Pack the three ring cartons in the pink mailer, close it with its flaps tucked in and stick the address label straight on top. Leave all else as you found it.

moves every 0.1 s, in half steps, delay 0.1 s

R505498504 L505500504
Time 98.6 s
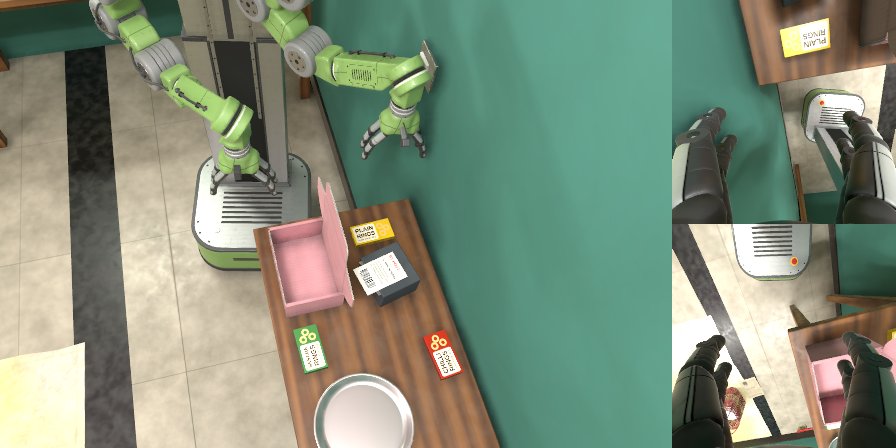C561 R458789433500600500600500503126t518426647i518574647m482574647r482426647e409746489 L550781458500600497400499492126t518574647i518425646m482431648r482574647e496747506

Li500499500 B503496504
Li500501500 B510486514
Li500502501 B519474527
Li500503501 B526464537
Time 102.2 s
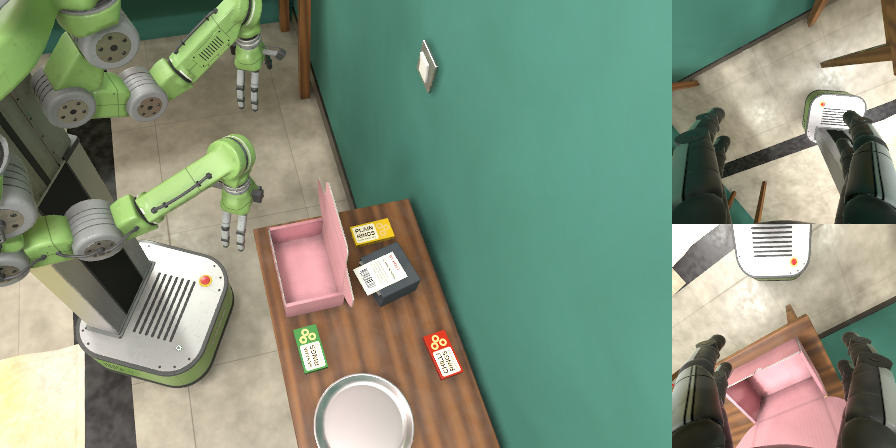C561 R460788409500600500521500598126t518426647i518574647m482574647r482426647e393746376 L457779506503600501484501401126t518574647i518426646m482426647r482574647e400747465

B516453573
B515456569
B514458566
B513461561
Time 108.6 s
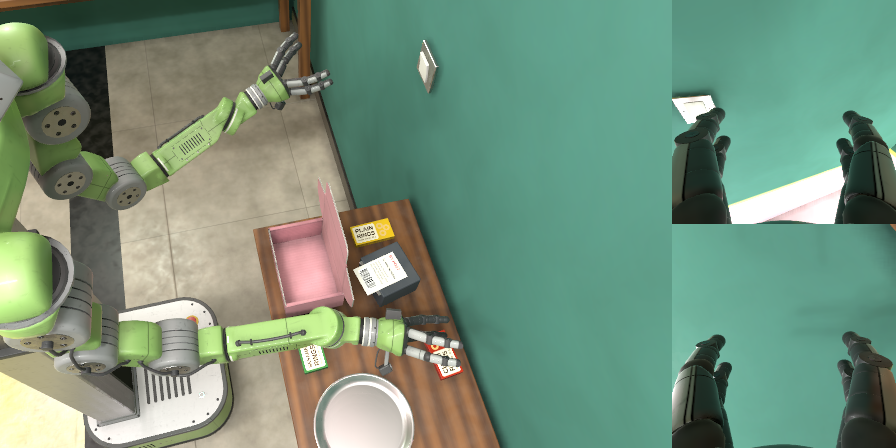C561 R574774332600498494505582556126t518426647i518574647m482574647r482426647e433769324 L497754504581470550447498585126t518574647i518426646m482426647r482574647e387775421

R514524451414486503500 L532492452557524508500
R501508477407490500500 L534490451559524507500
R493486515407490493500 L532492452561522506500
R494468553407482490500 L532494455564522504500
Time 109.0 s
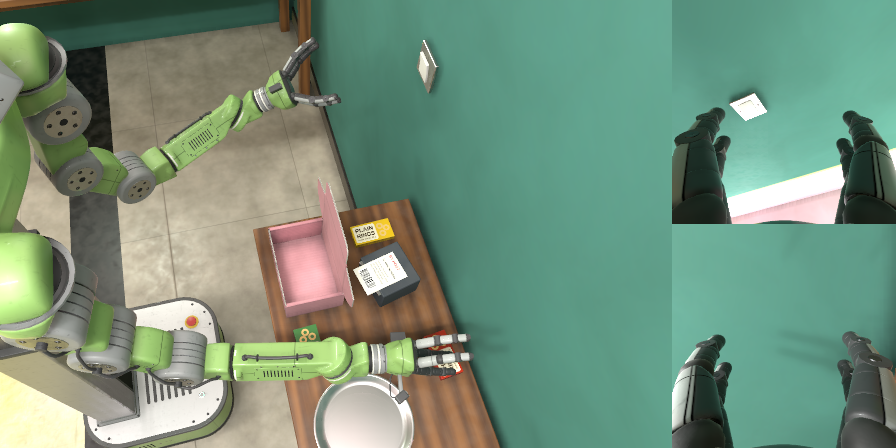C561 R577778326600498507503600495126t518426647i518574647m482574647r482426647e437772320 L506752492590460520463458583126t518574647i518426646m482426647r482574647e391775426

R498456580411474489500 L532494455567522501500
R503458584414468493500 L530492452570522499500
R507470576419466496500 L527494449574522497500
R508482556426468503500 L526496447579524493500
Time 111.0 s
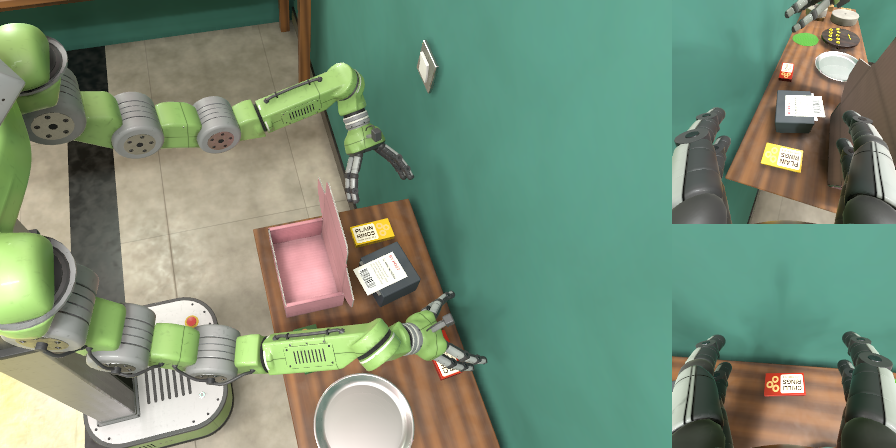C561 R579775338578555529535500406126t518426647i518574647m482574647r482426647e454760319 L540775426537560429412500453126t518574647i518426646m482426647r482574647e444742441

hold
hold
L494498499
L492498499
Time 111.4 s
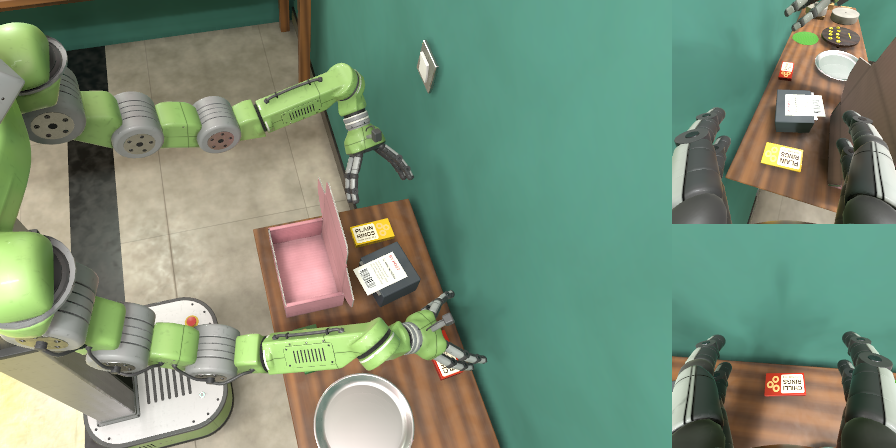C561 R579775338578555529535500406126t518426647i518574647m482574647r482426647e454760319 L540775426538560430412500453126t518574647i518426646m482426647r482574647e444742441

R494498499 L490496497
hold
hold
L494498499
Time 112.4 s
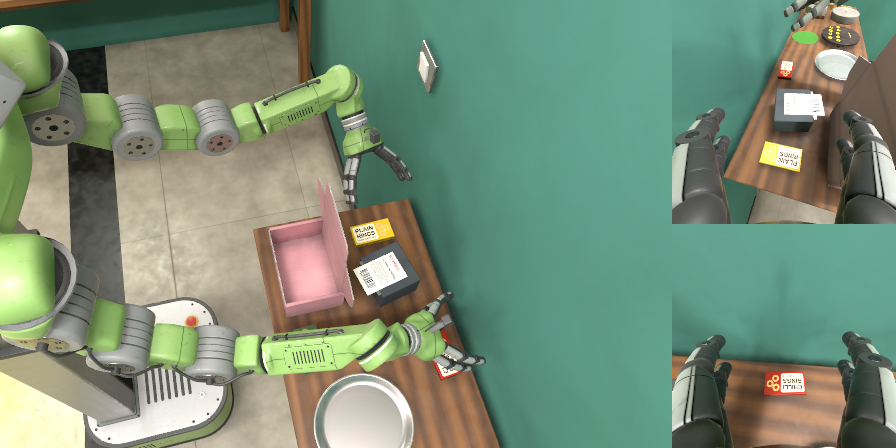C561 R579777338578555529535500406126t518426647i518574647m482574647r482426647e454762319 L539777426538560430412500453126t518574647i518426646m482426647r482574647e443745441

R497550500e506542501 L496550498e507534503
R497552500e506542501 L497552500e507534503
R497548500e508542501 L494550499e507536503
R496544501e508540501 L494542499e507534503
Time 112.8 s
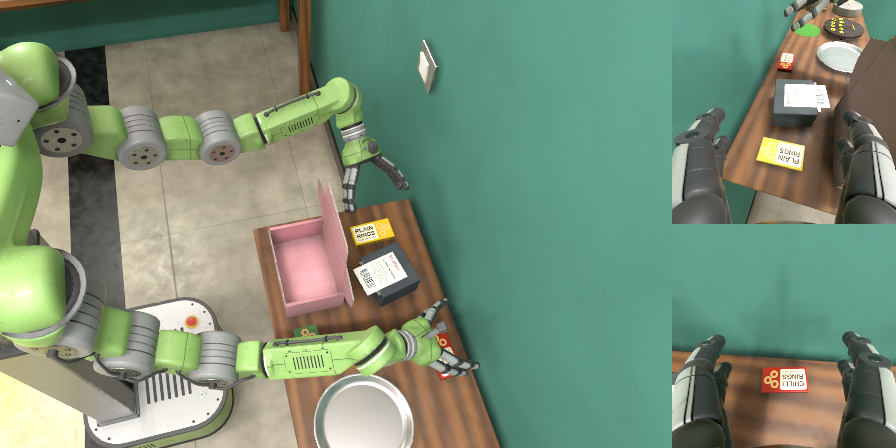C561 R579788338578555529535500406126t518426647i518574647m482574647r482426647e454772319 L539788426537560429412499453126t518574647i518426646m482426647r482574647e443754441

R497542500e508538501 L494542499e507532503
R497542500e508538501 L494540499e507532503
R497538500e508538501 L496538498e507532503
R497542500e508538501 L497540500e508532501
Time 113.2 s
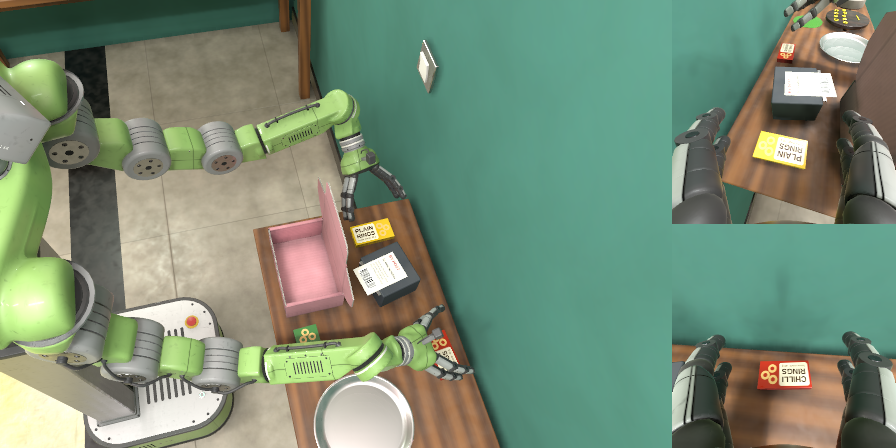C561 R579798338578555529535500406126t518426647i518574647m482574647r482426647e454782319 L539798426538560429412500453126t518574647i518426646m482426647r482574647e443764441

R497542500e508538501 L497540500e508532501
R497542500e508540501 L494542499e507534503
R497538500e508540501 L494540499e506534501
R497532500e510538500 L494532499e507532503
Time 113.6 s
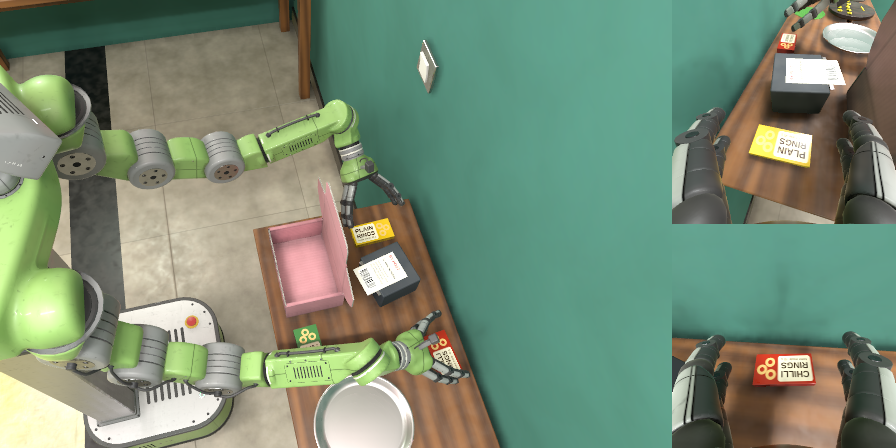C561 R579807338578555529535500406126t518426647i518574647m482574647r482426647e454791319 L539807426538560430412500453126t518574647i518426646m482426647r482574647e443774441

R497518500e510522500 L496516498e508518501
L496504498e507500503
Le507488503
hold
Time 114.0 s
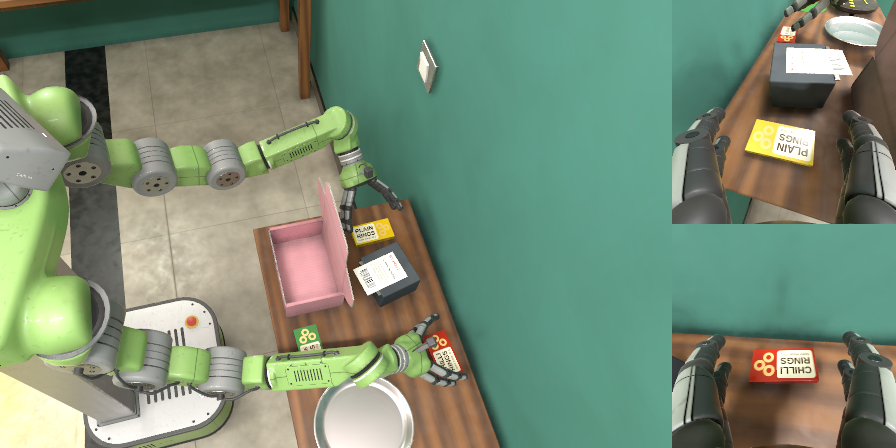C561 R579812338578555529535500406126t518426647i518574647m482574647r482426647e454797319 L539811426538560430412500453126t518574647i518426646m482426647r482574647e443780441

hold
R498500501
R501506502t500504500i500496500m500496500r500504500
R508522504t500505502i500492503m500492503r500508503
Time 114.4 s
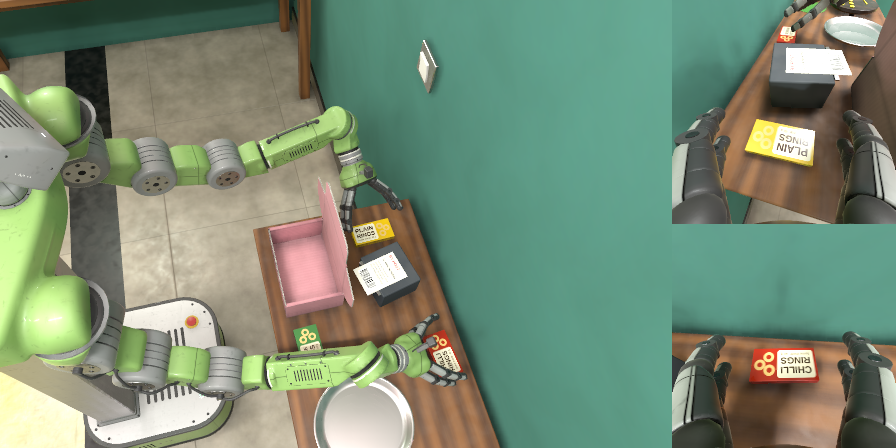C561 R579812338578555529535500406126t518426647i518574647m482574647r482426647e454797319 L539811426538560429412500453126t518574647i518426646m482426647r482574647e443779441

R512536506t500501500i500499500m500499500r500501500
R515540507500500497500t500502501i500496501m500496501r500504501
R515542507t500511502i500484503m500484503r500516503
R515538507t500501499i500500499m500500499r500500499
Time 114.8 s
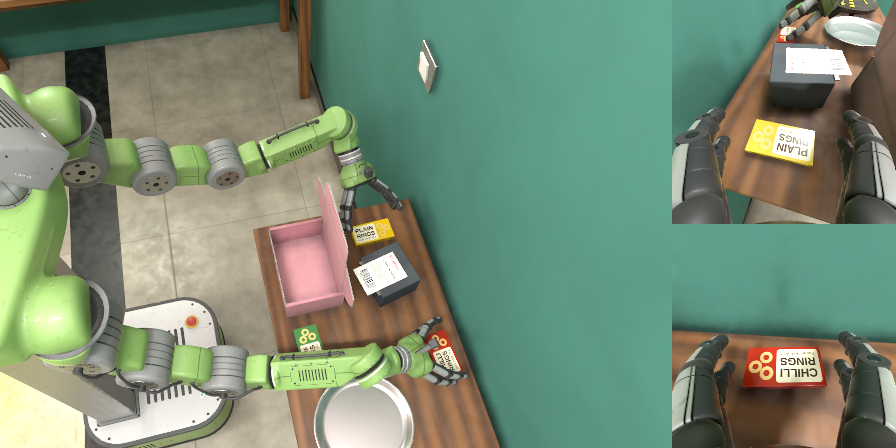C561 R582820340579554529535500406122t518430648i518568648m482568648r482432648e455797320 L539812426538560430412500453126t518574647i518426646m482426647r482574647e443779441

R511532505t500505500i500493501m500493501r500507501
R502518503t500494498i500509497m500509497r500491497
R498504501m500506498r500494498
Rr500492498
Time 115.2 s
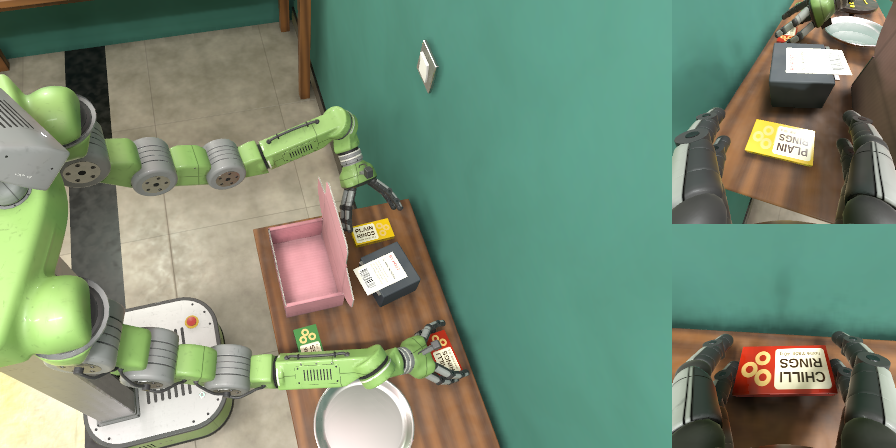C561 R585825341579554529535500406115t518433648i518564648m482565648r482435648e457796320 L539812426538560430412500453126t518574647i518426646m482426647r482574647e443779441

Rr500495498
Rt500507499i500497499m500497499r500503499
Rt500508500i500491500m500491500r500510500
Rt500506500i500490500m500489500r500512500
Rt500502500i500495500m500495500r500506500
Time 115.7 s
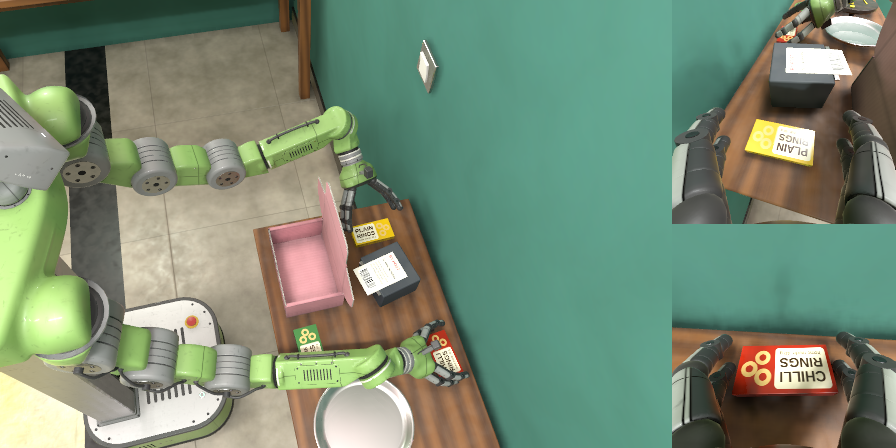C561 R585825341579554529535500406113t518436647i518565647m482566647r482434646e457796320 L539812426538560429412500453126t518574647i518426646m482426647r482574647e443779441

Ri500497500m500499500r500501500
Rm500500501
Rt500502500m500500501
Rt500501500m500498500r500503501
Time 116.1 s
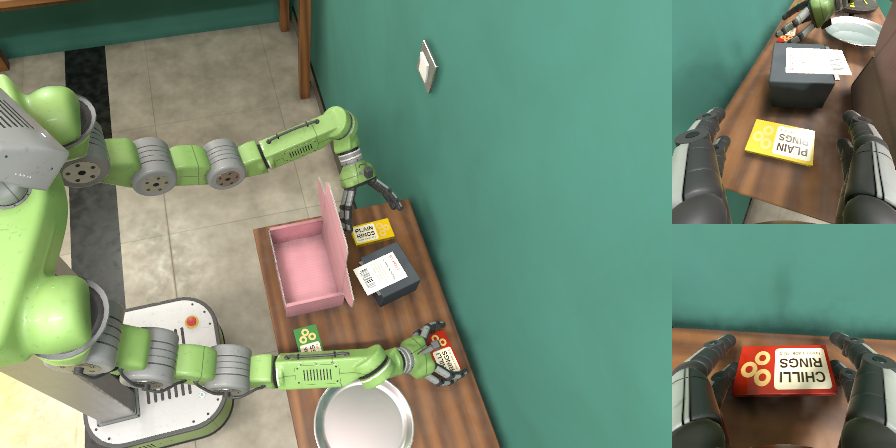C561 R585825341579554529535500406105t518438647i518559647m482562647r482438646e457796320 L539812426538560429412500453126t518574647i518426646m482426647r482574647e443779441

Rt500505501i500491501m500489501r500511502
Rt500511501i500480501m500479501r500522502
Rt500518501i500472500m500470501r500531501
Rt500512501i500481500m500474501r500528501
R493490497t500492499i500516499m500498500r500503500
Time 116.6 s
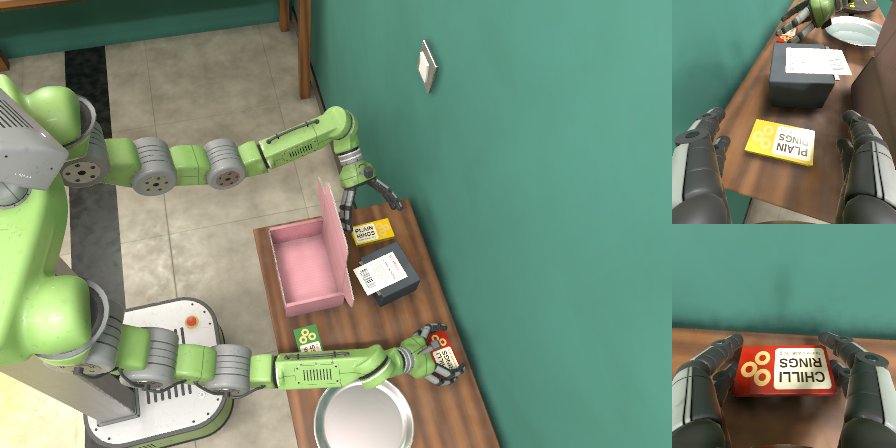C561 R585825341579554529535500406076t518450648i518542648m482560647r482440647e457796320 L539812426538560429412500453126t518574647i518426646m482426647r482574647e443779441

R485464496m500498500
R471442494500500500500r500503500
R448444493500500503500m500496500r500505500
R423458491499498506500m500495500
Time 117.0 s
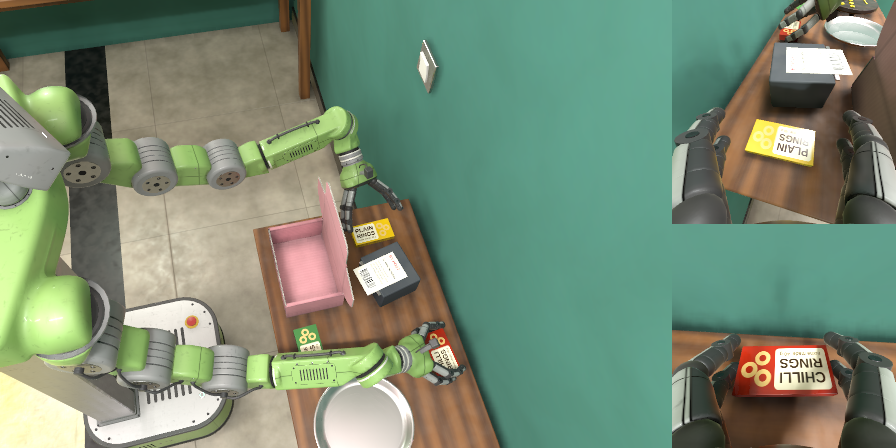C561 R581819340579554529535500406097t518443647i518555647m482561646r482439646e455797320 L540812426538560429412499453126t518574647i518426646m482426647r482574647e443779441

R399468489497498507500m500494501r500506501
R383476487497498510500m500493501r500506501
R378480486496496512500m500492501r500507501
R379480485496494512500
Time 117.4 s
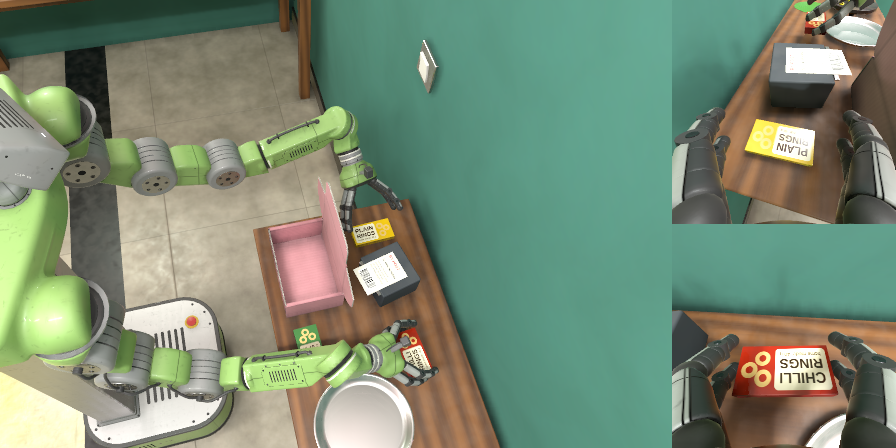C561 R561812337576559529536500407100t518442647i518558647m482561646r482439646e440803319 L539812426537560429412499453126t518574647i518426646m482426647r482574647e443779441

R379478485496494512500m500491501r500508501e439512497
R379476492496494515500e446510499
R384472513496494515500m500491502r500509502
R396468540496498515500m500490502r500510502
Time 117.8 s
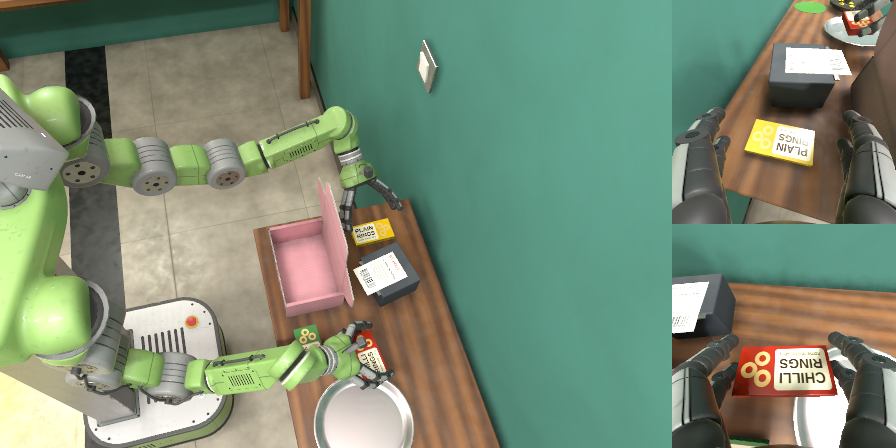C561 R534807335569566529539500408100t518442647i518558647m482561646r482439646e424806318 L539812426537560429412499453126t518574647i518426646m482426647r482574647e443779441

R411466568496500515500
R430466591496504512500m500489502r500511502
R446470607498506511500
R455474616500506510500m500488502r500512501
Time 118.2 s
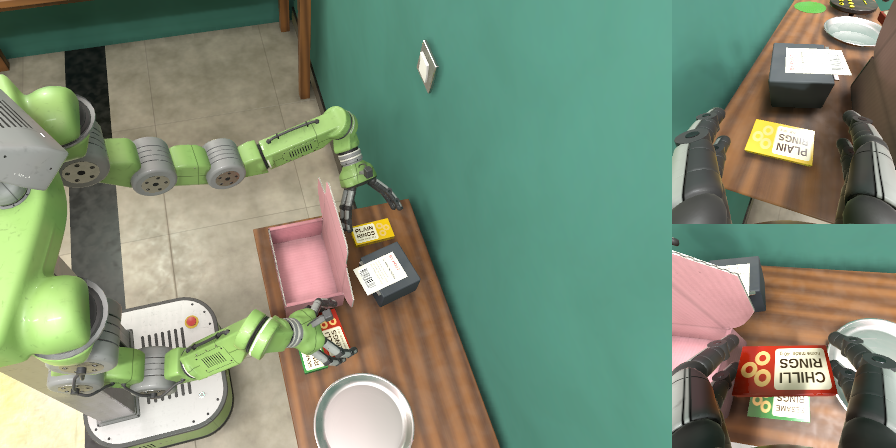C561 R515800348563573526538501407100t518442647i518558647m482561646r482439646e416804321 L539811426538560429412499453126t518574647i518426646m482426647r482574647e443779441

R461482621499504508500e526482540
R464492622497504507500m500487501r500513501e529488548
R463504620498502504500r500513501
R467510609498500504500m500486501
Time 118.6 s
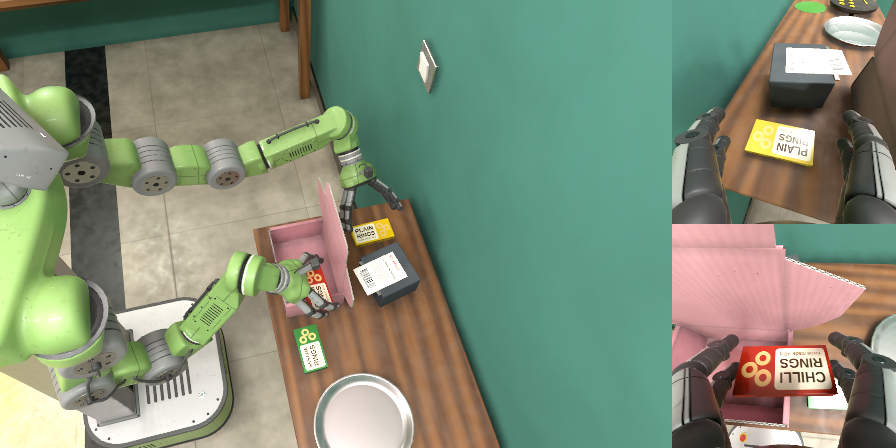C561 R506797373560577522533501406100t518442647i518558647m482561646r482440646e420800329 L539812426538560430412500453126t518574647i518426646m482426647r482574647e443779441

R474510587r500514501
R481506560498500501500m500485502
R490504527r500515502
R495500506
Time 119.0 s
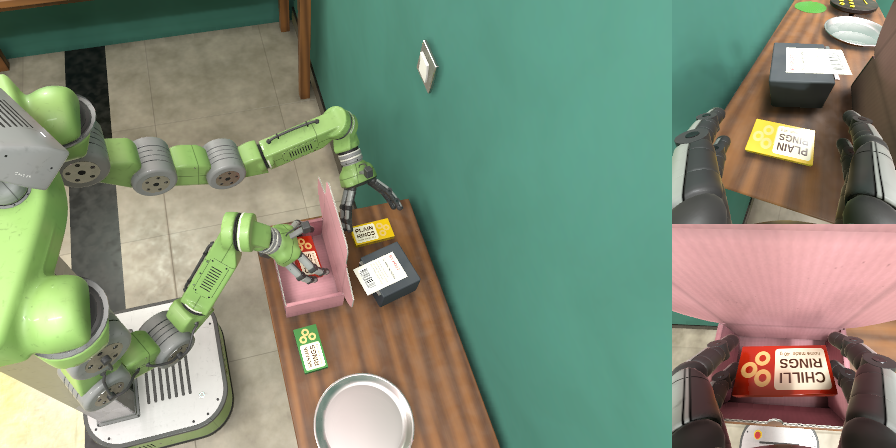C561 R500799393559579519532499405100t518442647i518558647m482560646r482440646e421798337 L539812426538560429412500453126t518574647i518426646m482426647r482574647e443779441

Rm500484502r500516502
Rm500484501
Rr500517501
R499502498m500483501 Lt500498500i500502500m500502500r500498500
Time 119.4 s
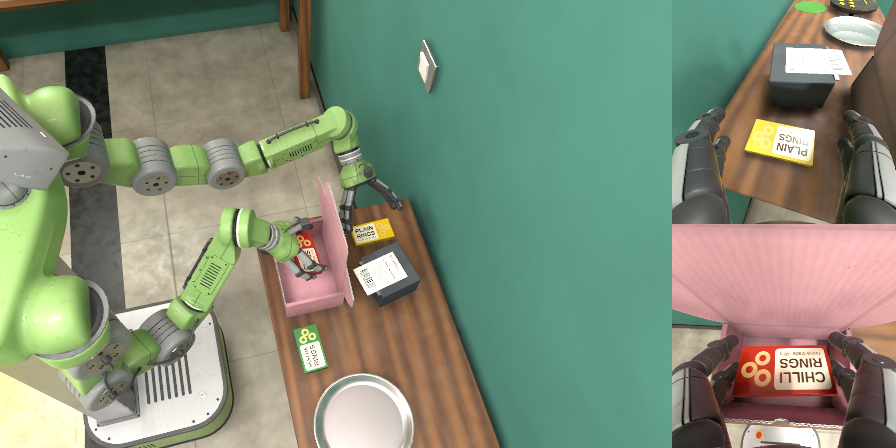C561 R500799394559579520532500405100t518442647i518558647m482560646r482440646e421798338 L539812426538560429412500453126t518574647i518426646m482426647r482574647e443779441

R502524499m500483501r500518501 L499510496t500498501i500504502m500504502r500496502
R502550499m500482501 L501522492t500492503i500512504m500512504r500488504
R504570499503500500500r500518501 L502528489502498499500t500499500i500501500m500501500r500499500
R504580499m500481501 L504530488t500495501i500508502m500507502r500493502
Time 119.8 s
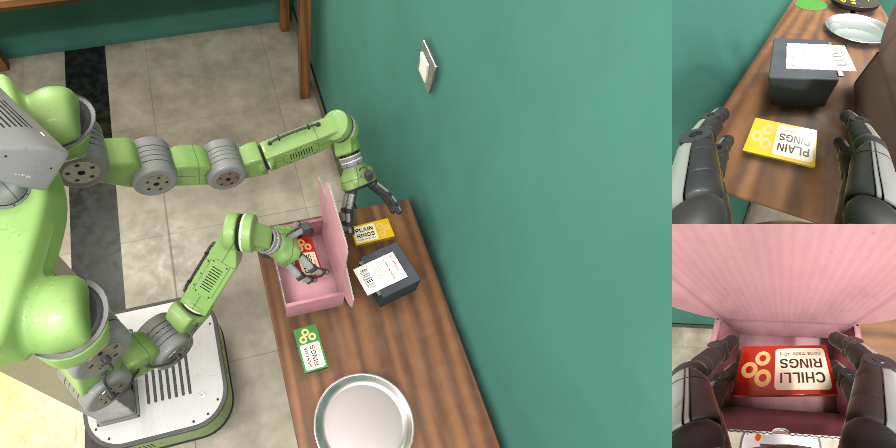C561 R501807394558579520532500405100t518442647i518558647m482560646r482440646e420800336 L540815425538560430412500453121t518569648i518432649m482433649r482567649e444779440

R502570499r500519501 L504532488t500491502i500514503m500514503r500486503
R500556500m500481501 L504530488t500502499i500496498m500496498r500504498
R499546498500500500500m500480501r500520502 L502528489t500505498r500507497
R497540500 L501526492i500489496
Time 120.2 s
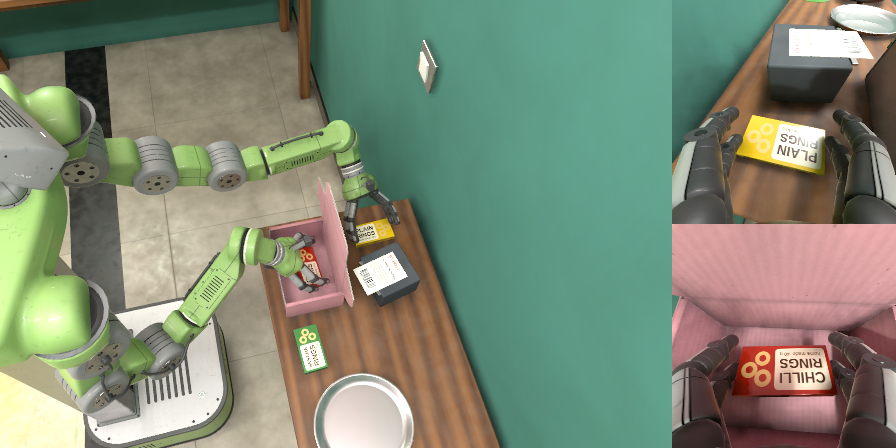C561 R502821394558579520532501405100t518442647i518558647m482560646r482440646e416805332 L542822423538560430412500452112t518566649i518437650m482437650r482563650e444780439

R497524500 L500518493r500505498
Rr500521502
Rm500479501
Rr500522501
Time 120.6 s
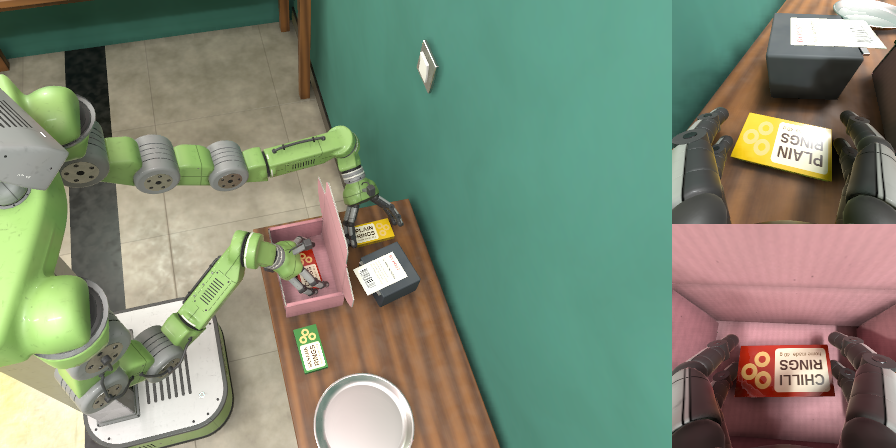C561 R502825394558579520532500405100t518442647i518558647m482560646r482440646e415806331 L542826422538560430412500452125t518571647i518430647m482429647r482571647e445779439

hold
hold
Rm500478502
Rr500521501 L496498498500498500500
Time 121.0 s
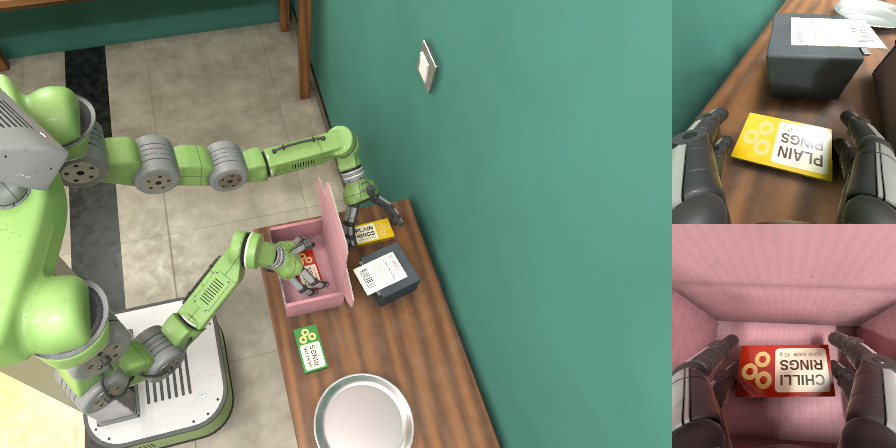C561 R502825394558579520532500405100t518442647i518558647m482559646r482442646e415806331 L543825422538560430412500452125t518571647i518429647m482429647r482571647e445779439

hold
hold
Rm500478501
hold
